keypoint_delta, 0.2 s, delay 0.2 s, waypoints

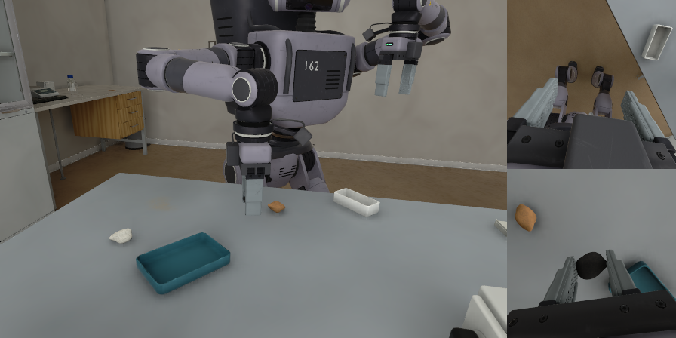R 4 263 544, 0 100 1, 13 1 -99, 42. L 359 80 839, 0 100 0, -82 0 -57, 94. Camera 332, 1 34 94, 100 -3 0

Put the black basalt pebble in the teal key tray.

R461499470508500489488500508 L500500500
